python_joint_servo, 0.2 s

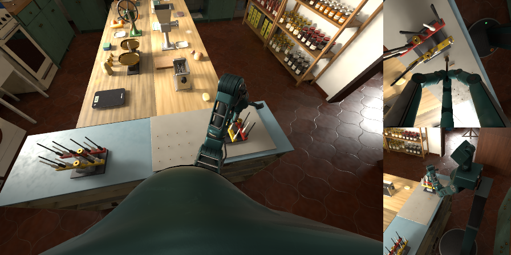R joints 25 34 115 -21 -112 -163, 468 -221 239, 0 0 -100, -55 84 0, 0, tips 0 -9 152, 8 5 152, -5 3 152. Torso joints 753. Base. Camera 99 -7 774, 53 -5 -85, -10 -100 0
arm.servo_j([0.435, 0.593, 2.004, -0.375, -1.955, -2.841])
arm.gripper.move(0.000)
arm.move_thumb(0.000, -0.009, 0.152)
arm.move_index(0.008, 0.005, 0.152)
arm.move_middle(-0.005, 0.003, 0.152)
torso.move(0.753)
base.move(0.000, 0.000, 0.000)

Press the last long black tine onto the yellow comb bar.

arm.servo_j([0.522, 0.627, 1.963, -0.322, -1.929, -2.885])
arm.move_thumb(0.000, -0.002, 0.148)
arm.move_index(-0.001, -0.002, 0.146)
arm.move_middle(0.004, -0.003, 0.146)
